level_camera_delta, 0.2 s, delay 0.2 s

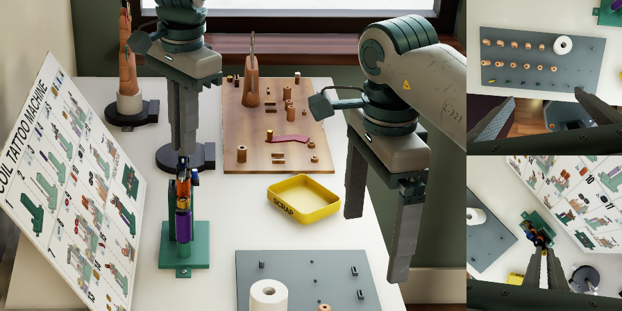R -69 595 1055, 0 100 0, -66 0 75, 12. L 188 589 804, 0 100 0, -26 0 97, 128. Base. Camera 767, 1 50 86, 100 -1 0

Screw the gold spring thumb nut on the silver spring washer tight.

R500500500500446500502 L500500500 B500500500
